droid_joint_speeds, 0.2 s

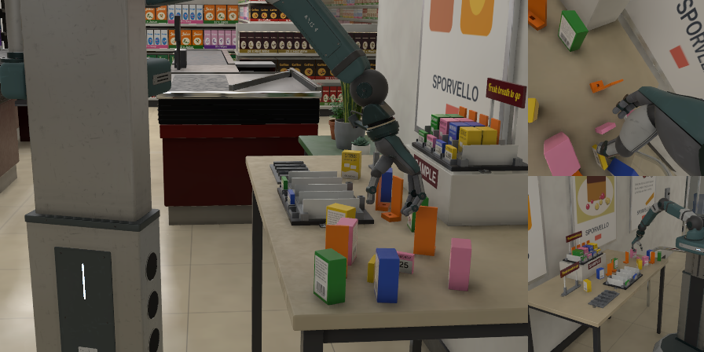R joints 100 67 70 20 -30, -54 -636 968, -26 23 -94, 24 -92 -30, 60, tips 15 9 124, 21 84 125, 4 85 125. Torso joints 859. Base. Camera -1393 -686 1348, 95 22 -24, 23 -97 1

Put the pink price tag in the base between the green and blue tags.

[0.17, 0.11, 0.09, -0.79, 1.18, 0.37, 0.000, 0.000, 0.000, 0.000, 0.000, 0.000, 0.000, 0.000, 0.000, 0.000, 0.000, 0.000, 0.00]
